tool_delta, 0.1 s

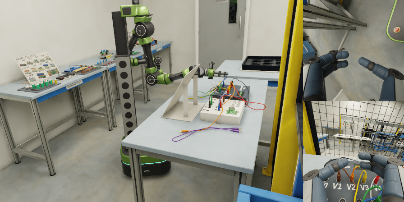R 508 477 1652, 88 4 -47, -45 -22 -87, 22, tips 0 -20 130, 12 19 130, -12 20 131. L 91 699 2318, 55 84 3, -83 55 -4, 21, tips 0 20 130, 12 -18 131, -12 -18 131. Base. Camera 1505, -3 36 93, 100 7 0

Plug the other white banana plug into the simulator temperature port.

R543493487508520467499t500501500i500500500m500499500 L500500500500500500499t500500500i500500500m500500500 B500500500
